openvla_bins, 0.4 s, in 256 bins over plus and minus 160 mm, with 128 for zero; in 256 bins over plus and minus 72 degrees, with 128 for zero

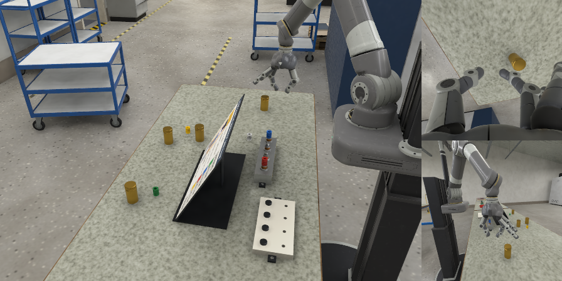R 334 -249 1713, 2 85 53, -84 -28 46, 33, tips 0 -29 176, 30 124 157, 0 27 178, -30 123 159. Base. Camera 854, -2 -84 -54

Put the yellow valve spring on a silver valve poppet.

94 131 116 128 126 127 55 128 128 128 128 128 128 128 128 128 128 128 128 128 128 128
